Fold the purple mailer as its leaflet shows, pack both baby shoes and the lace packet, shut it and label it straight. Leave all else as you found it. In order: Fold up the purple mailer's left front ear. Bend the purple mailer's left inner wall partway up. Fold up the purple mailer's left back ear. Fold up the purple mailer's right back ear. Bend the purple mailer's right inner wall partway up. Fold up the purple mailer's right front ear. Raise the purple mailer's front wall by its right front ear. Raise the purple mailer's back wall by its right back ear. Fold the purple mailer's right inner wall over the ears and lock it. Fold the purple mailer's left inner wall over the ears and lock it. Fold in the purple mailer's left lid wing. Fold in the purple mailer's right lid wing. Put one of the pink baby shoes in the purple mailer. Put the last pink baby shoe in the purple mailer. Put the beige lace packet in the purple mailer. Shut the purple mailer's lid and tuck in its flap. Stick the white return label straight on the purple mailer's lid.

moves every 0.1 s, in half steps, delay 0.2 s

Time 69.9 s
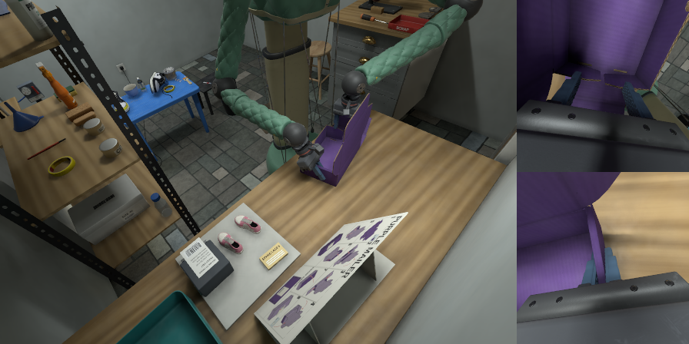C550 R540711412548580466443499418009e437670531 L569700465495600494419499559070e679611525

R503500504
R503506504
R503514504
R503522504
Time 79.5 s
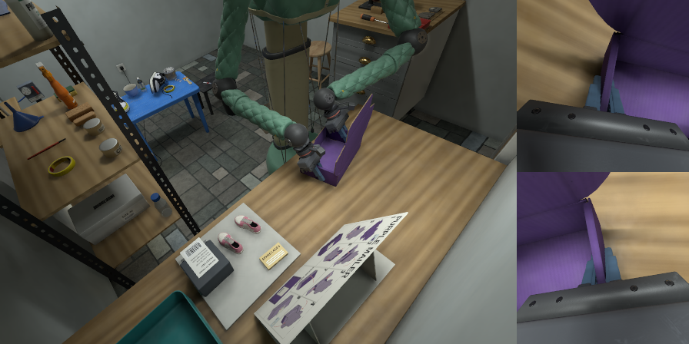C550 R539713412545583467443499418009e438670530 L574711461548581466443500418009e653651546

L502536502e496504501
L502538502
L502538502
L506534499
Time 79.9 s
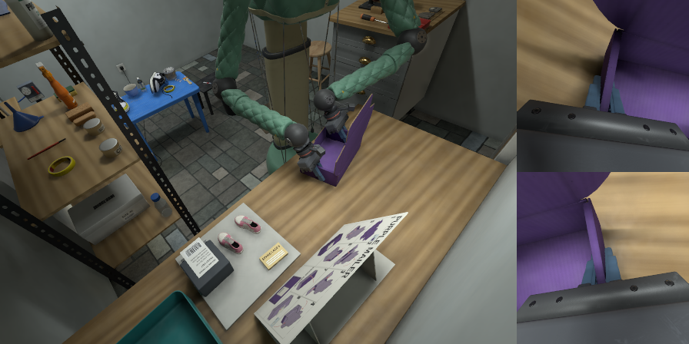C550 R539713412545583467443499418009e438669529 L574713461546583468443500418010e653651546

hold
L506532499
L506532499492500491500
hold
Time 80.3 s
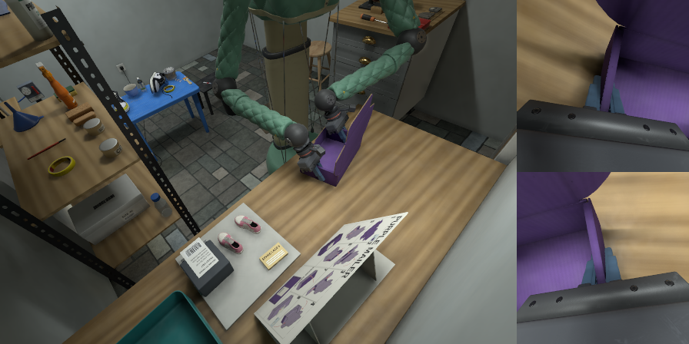C550 R539713412545583467443499418009e438670529 L574713461545584469443500418009e653651546

hold
L506522499492500491509
L506510501
L504498501
L504484501
L502458500495500493500e507486484
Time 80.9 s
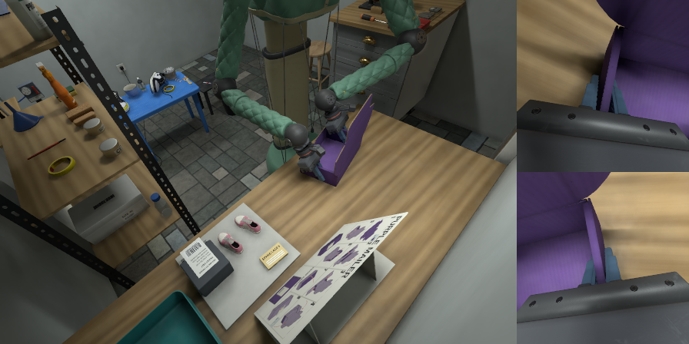C550 R539713412545583468443500418009e438670529 L574713462546583468443500418018e653651547

L500430500e514478479
L500416502e515478481
L503418506498502498500e517478484
L515444515495512495500
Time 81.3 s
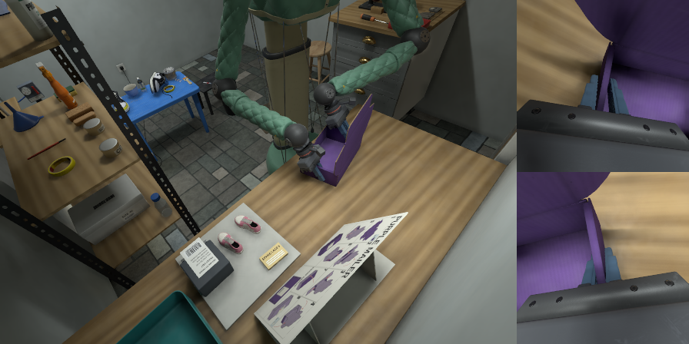C550 R539713412545583468443499418009e438670530 L574700461548581466443499418018e656648544

L530466527492524491500
L536480536489532488500
L536482536488532488500
L534480536488532490500e570458523
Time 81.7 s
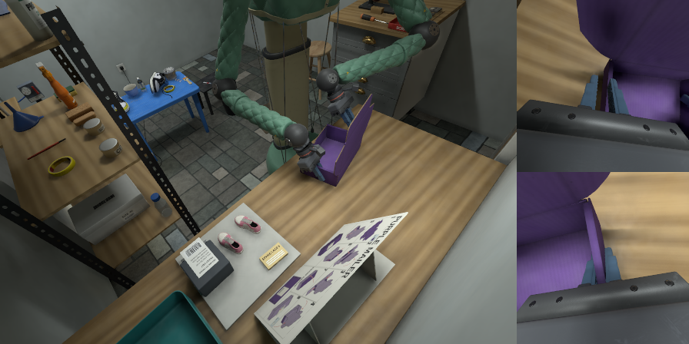C550 R539713412545583468443499418009e438670530 L579692466546577455431499428018e666642546

L534482536488532490500e570454523
L536480528488530490500
L539482523488530488500
L543478510484528489500
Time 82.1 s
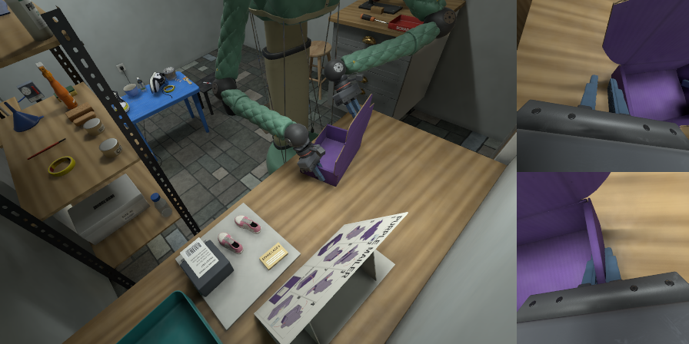C550 R539713412545583468443499418009e438670530 L586688473539568438416499446018e681633551

L547478499482528491500e565446530
L549478488482528493500e562442527
L547480479484526493500e556444526
L539488452489522496500e540450508
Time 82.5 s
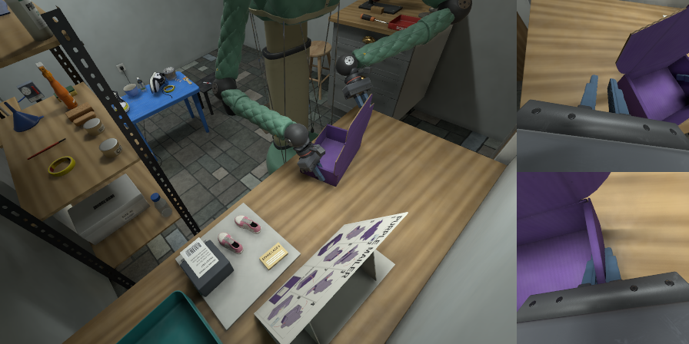C550 R539713412545583467443499418009e438670530 L596683473528557423406499465018e695622557

L525494432496518499500e522458486
L481500463500510500500e493492475
L434498509500502500500e466528470
L406498531500490500500e437556461
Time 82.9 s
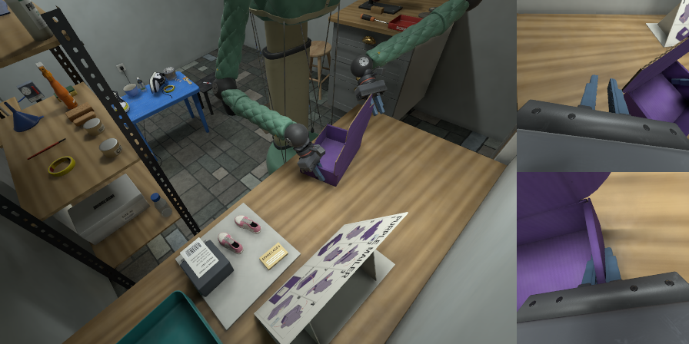C550 R539713412545583467443499418009e437670530 L600682463519553417403499477018e699615556

L400500520500480500500e413572450
L404500488500472500500e392576438
L412500464500466500500e379574432
L435498439500462500500e383558435
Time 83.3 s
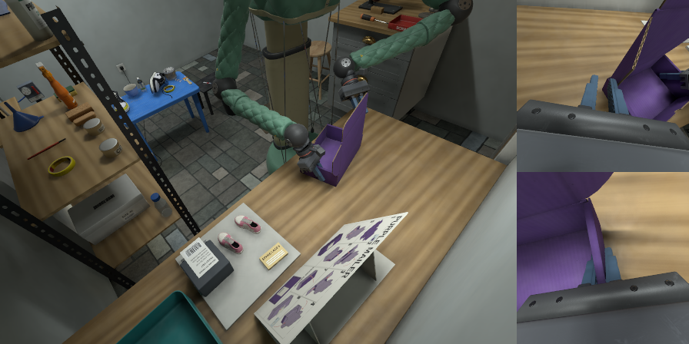C550 R539713412545583468443499418009e438670530 L582682467529553420406499465018e683628547

L461498426500460500500e395542441
L490498427500460500500e417528453
L512498437500462500500e437518468
L529496450500464500500e455512480
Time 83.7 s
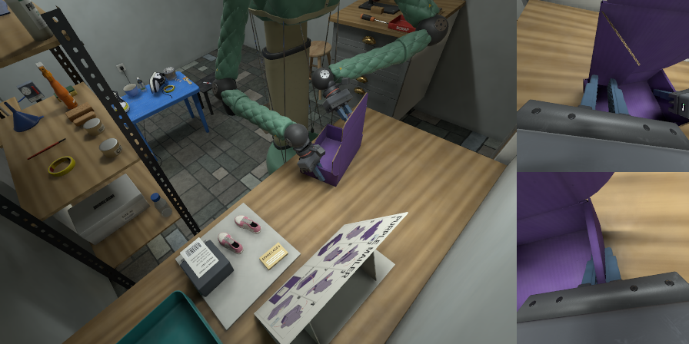C550 R539713412545583468443500418009e438670529 L573682452550553432420500440018e661638535

L535496463500468500500e469510488
L528498478500482500500e487506494
L515498491e497500496
hold
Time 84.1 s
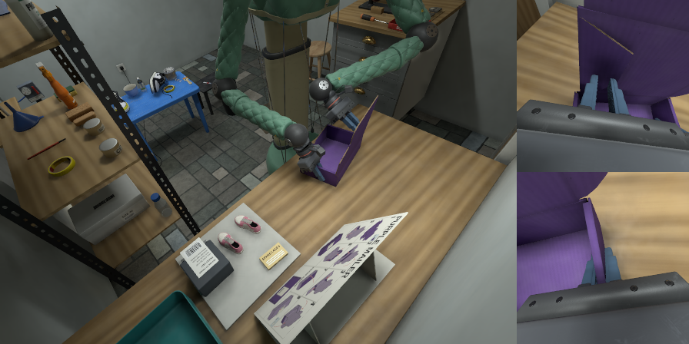C550 R539713412545583468443499418009e438670530 L578682444564553444434500425018e654640532

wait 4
L502500500
hold
L502498500500498500500
hold
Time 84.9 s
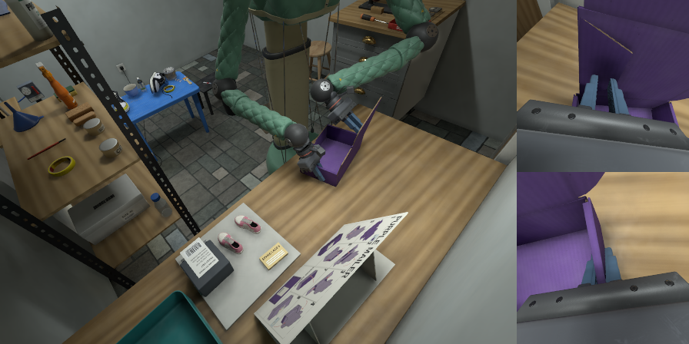C550 R539713412545583468443499418009e438670530 L579682443564553444434500425018e654640532

hold
L474498515509500513540
L448496528519500523540
L441506532524498528540e470528512
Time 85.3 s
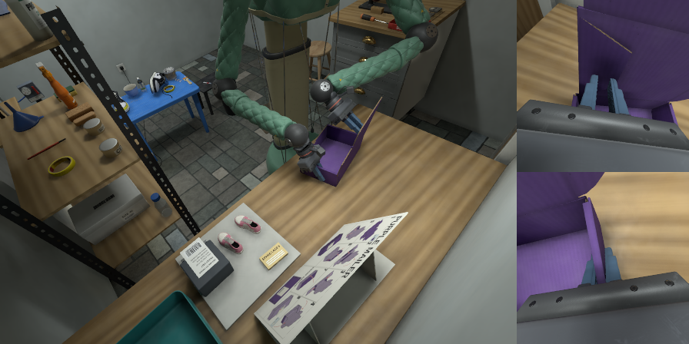C550 R539713412545583468443499418009e438670530 L577682444562556446435500424019e653641532

L452524526524494530525e469530516
L463546519522492530500e468536525
L472562516520490529500e467538531
L482572512519488525500e471536530
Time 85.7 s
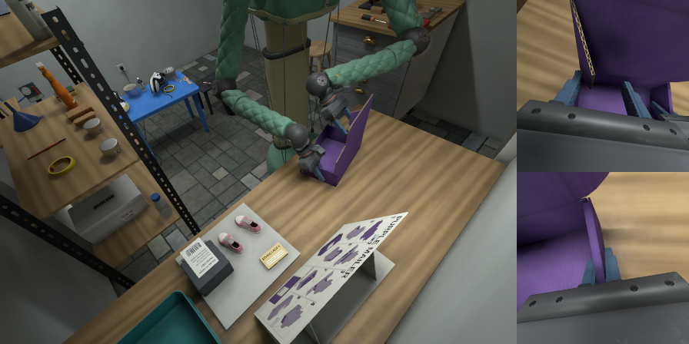C550 R539713412545583468443499418009e438670530 L567685449552574458437499422066e646648536

L485578509519490525500e475532529
L491592506514496522500e481530530
L496596503512500518500e487524529
L501576504506500511500e490516520
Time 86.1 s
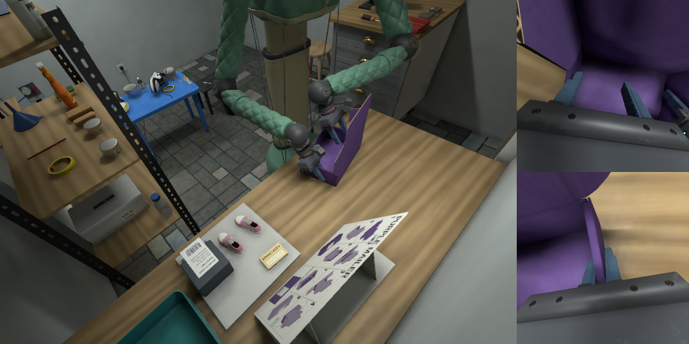C550 R539713412545583468443499418009e438670530 L563701451539588473443500418066e641655543

L502542502
L500530502
L500526502
L503524504
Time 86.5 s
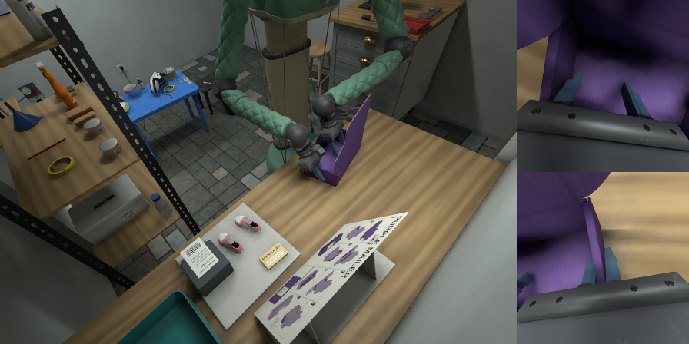C550 R539713412545583468443499418009e438670530 L563715451534591477443500418066e639657546

hold
hold
R507518503496500491510
R507506503496500491509
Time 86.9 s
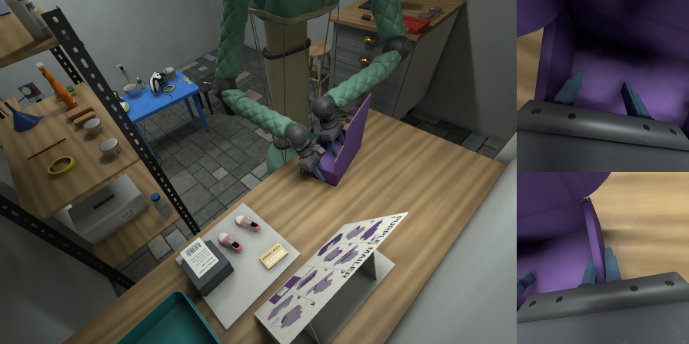C550 R539713412545583468443499418009e438670529 L563715451534591477443500418066e639657546

R507496503
R505482503
R505456503
R502428502e497496494
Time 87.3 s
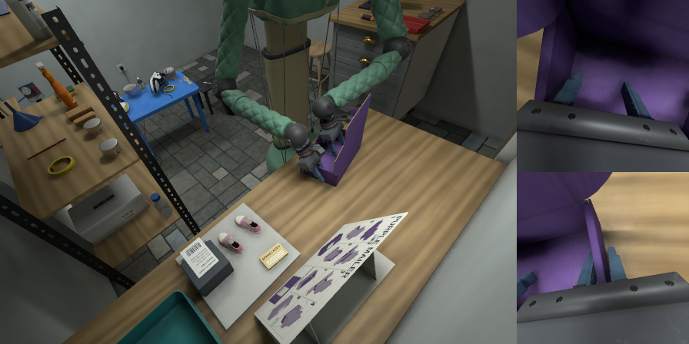C550 R540712412546582467443500418018e437670530 L563715451534591477443500418066e639658546

R500414502
R500418500498498498500
R493442483497486494500
R486466468496474489500
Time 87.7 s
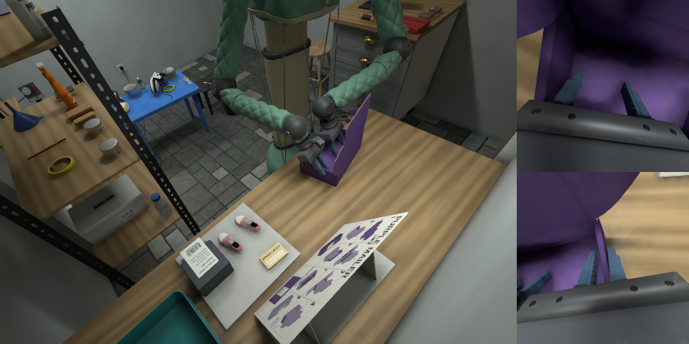C550 R540698412548581466443500418018e435668528 L563715451534591477443500418066e639658546

R480480459495470485500
R479482457495468485500
R479480457493468485500
R480478459493468485500
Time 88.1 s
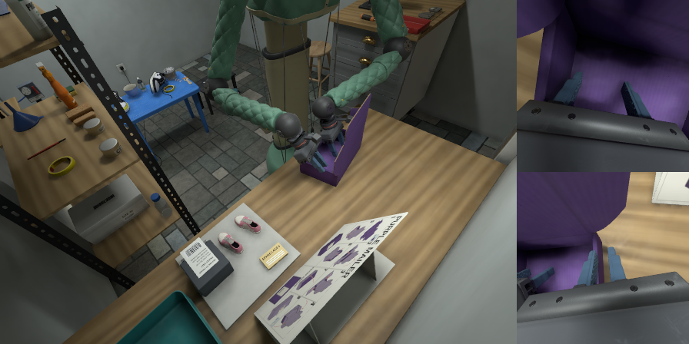C550 R537691405560576473458501409018e427662518 L563715451534591477443500418066e639658546

R484478460495470485500
R492478459495470485500
R506478458497470482500
R520474457498472480500
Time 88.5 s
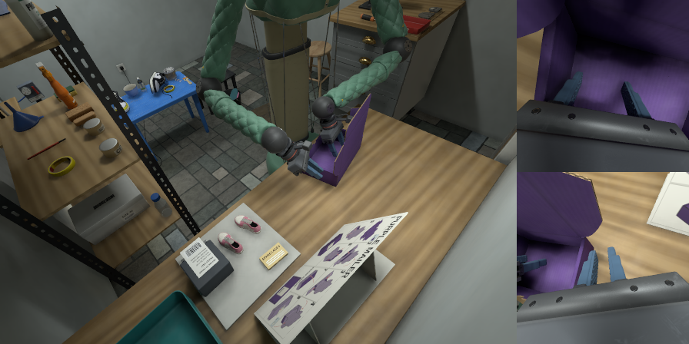C550 R533687396573567486480500402018e425656509 L563715451534591477443500418066e639658546

R529474462500472478500
R536476466498474480500
R562484482500478488500
R576490503500484498500
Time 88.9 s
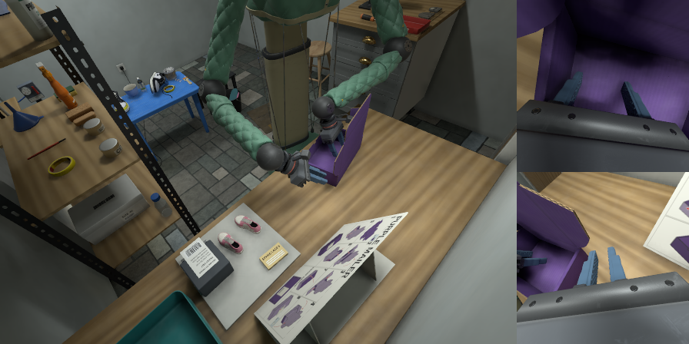C550 R538682386584554503504500400018e435655497 L563715451534591477443500418066e640658546

R531496535500490500500
R471498559498498500500
R437502575500510500500
R449502583500520500500e439520593
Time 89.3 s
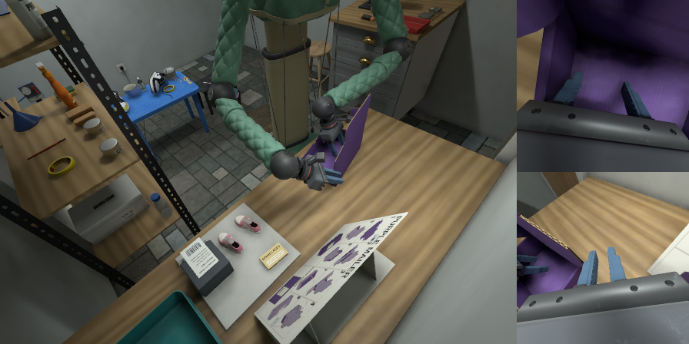C550 R545681389585552510512500401017e436656497 L563715451534591477443500418066e639658546

R477502592500528500500e452526607
R506500595500534500500e467530610
R537498583502538500500e494534597
R560498566502538500500e524538581
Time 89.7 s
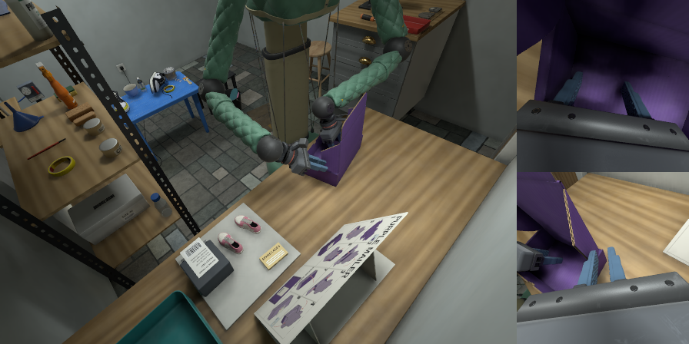C550 R537682406585553496496499400017e425661519 L563715451534591476443500418066e640657546

R570496537500536500500e552542559
R572498514500538500500e575546549
R564496494500538500500e589546538
R551496482500532500500e589538527
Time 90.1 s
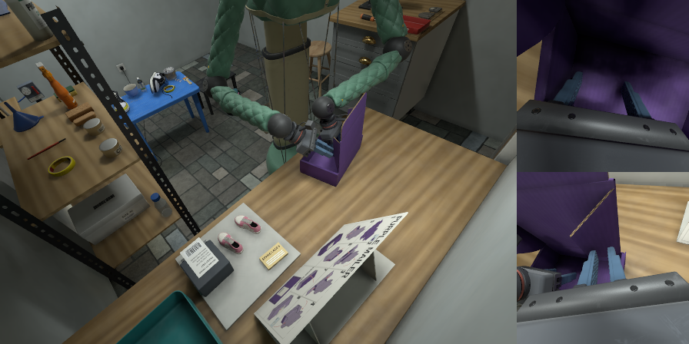C550 R549681417581553473469500405018e434669534 L563715451534591476443500418066e639658546

R533496483500520500500e561524510
R517498491
hold
hold
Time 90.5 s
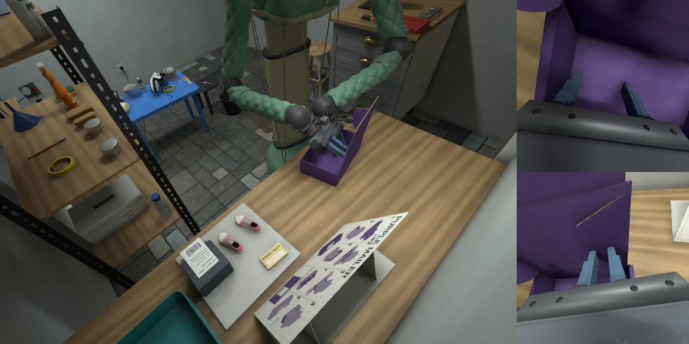C550 R558681414574553459451500413018e446674538 L563715451534591477443500418066e639658546

hold
hold
hold
hold
R502500502
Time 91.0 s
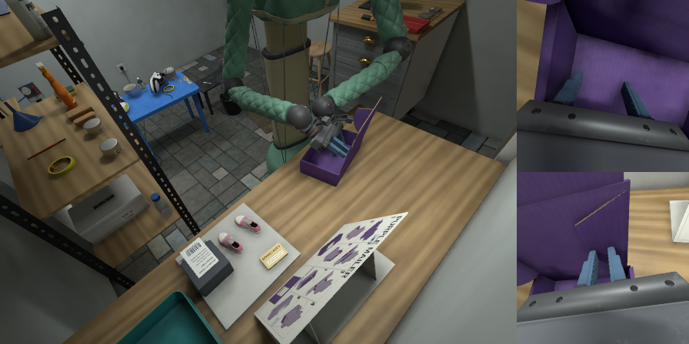C550 R558681414574553459451500413018e446674538 L563715451534591477443500418066e639658546

hold
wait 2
R460492522504496509534 L503524504500500502460
R416488541510490518500 L503518504500500502460
R394492541510494520500e407464504 L500498502500500500460
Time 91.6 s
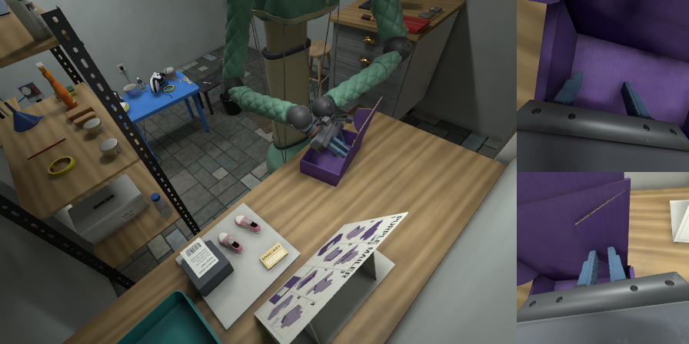C550 R558681414574554459452500412018e443674538 L563715451534591477443500418066e639658546

R392500531510500520500e423468511 L501474504498504500460
R393504515512506520500e434470509 L502452510495516497465
R397508496512510520500e446470494 L497440517491528494500
R417516459513508524500e468472453 L494444520490534492500
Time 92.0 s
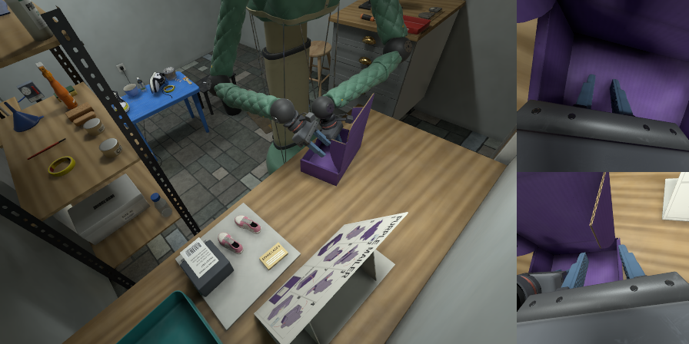C550 R535681421566567466454500411052e425667541 L562712451533591475441500419009e642657546

R434518425514504528500 L493446518490536492500
R443518405516502528500 L493450516490536492500e542466484
R441520406516502528500 L491450516490536492500e541466482
R427514417513502524500 L491448518490536490500e542466484
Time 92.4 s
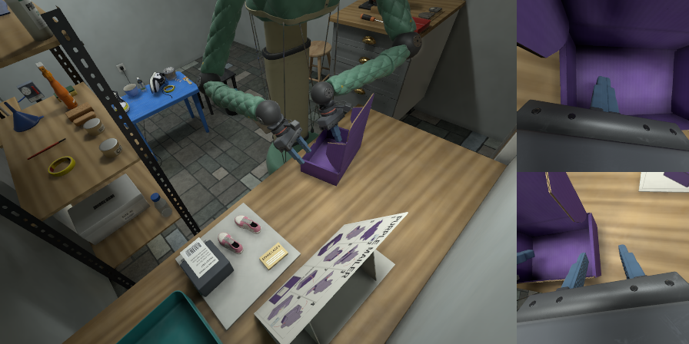C550 R519684411552580470450500414052e420660527 L561701455530587461423498436000e651651544

R416508435510502518500 L494452522488536492500e543468490
R409502440507502515500 L505468526489536494500e554468506
R409504440507502515500 L520488531489536498500e565468522
R408504438507502515500 L528498531487536498500e571466529
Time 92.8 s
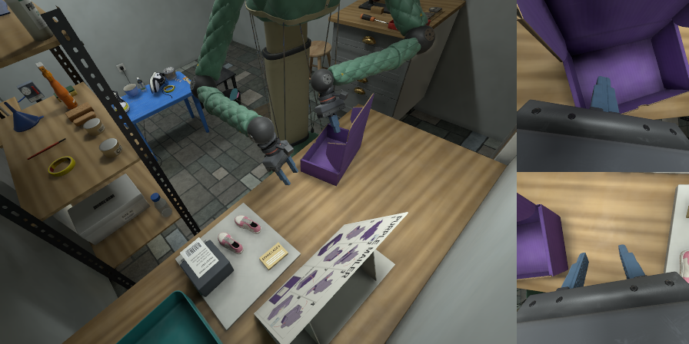C550 R502688393538590478448501414052e416653513 L559691458523582447409499459000e662644543

R411508440507500515500 L530500531487536498500
R408508434509500517500 L528500531489538498500
R408506434509502517500 L528498529490538500500
R408504436507502515500 L527500531490536500500e565458532
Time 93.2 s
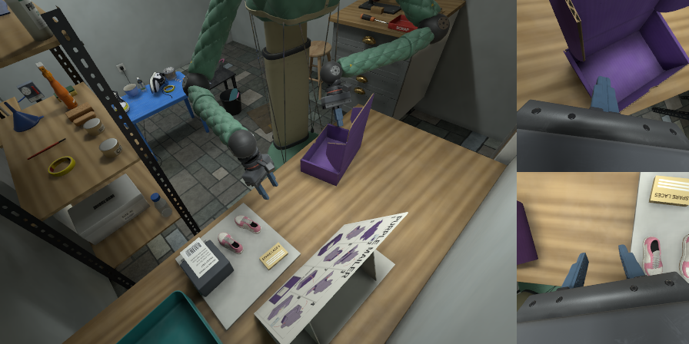C550 R483690380529594483448500414052e412645502 L565691464509576436401499485000e677637551

R414504445507502515500 L527500531488536500500e563454532
R444500466 L533504524488538500500e561450531
R482496489 L540512515490538500500e559448529
L547520501492538502500e553444522
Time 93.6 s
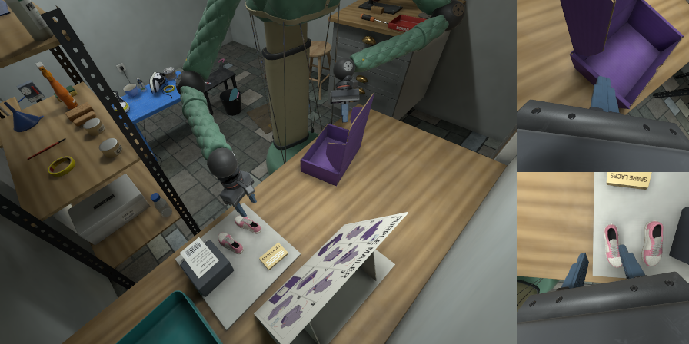C550 R464691367518598489447500415052e411638493 L571691470491571430401499512000e691627559

L552526494494538503500e550440515
L551528490494538503500
L552530486494536503500
R500498502 L546534477496532503500
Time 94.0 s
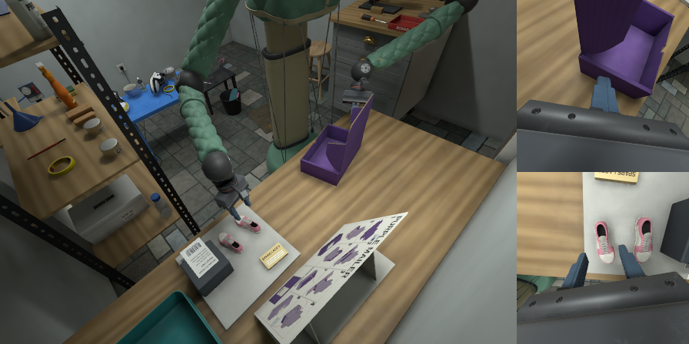C550 R463691367518598489447500415052e411638493 L580696470471567431408499539000e703616564

L542540463498524500500
L533550441498514500500
L522554426e468506441
L492538418e454508423
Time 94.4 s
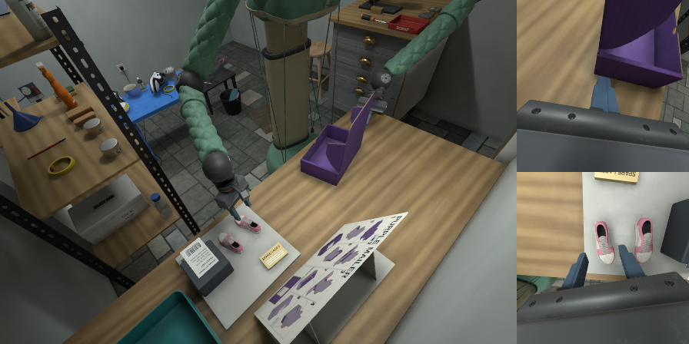C550 R463692366518598489447500415052e411638493 L590704463456564437418500557000e704610560

L464516419e446506413
L454502440
L461498467
L477496488
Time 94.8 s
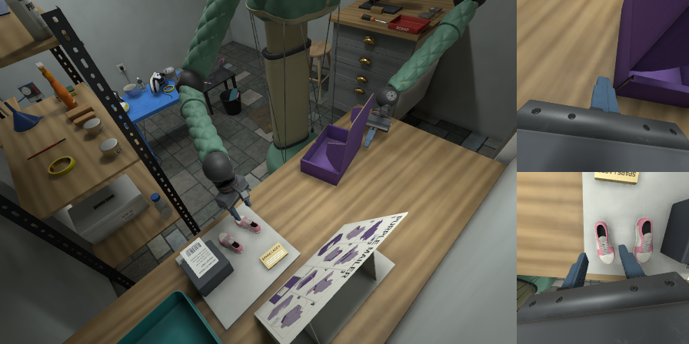C550 R463692366518598489447500415052e412638493 L585712444455564438418499558000e695612546

hold
hold
hold
hold
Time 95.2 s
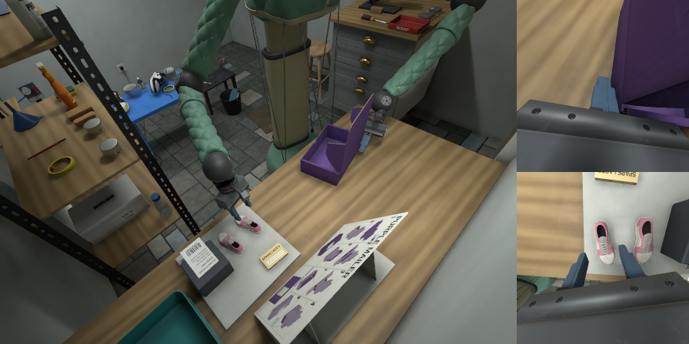C550 R463692367518598489447500415052e411638493 L582711442456564438418500558000e694613544

hold
hold
R498496502
hold
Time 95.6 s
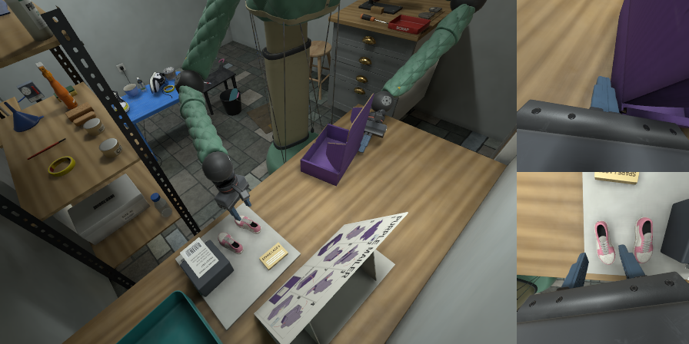C550 R463692366518598489447500415052e411638493 L582711442456564438418500558000e693613544

hold
L500498502
hold
R503516504500500500514
R503552504500500502500
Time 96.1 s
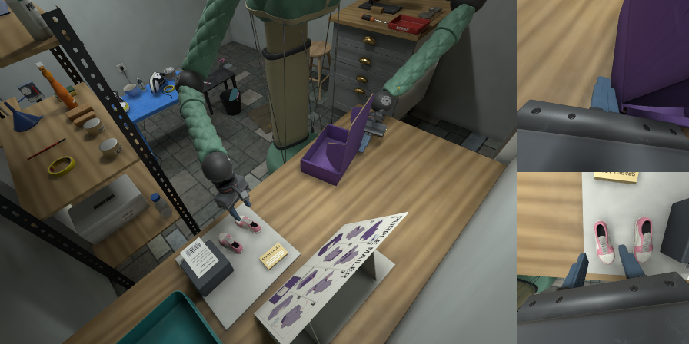C550 R463692366518598489447500415052e411638493 L582711442456564438418500558000e693613544

R503576504
R503580504
R500564502
R501540504
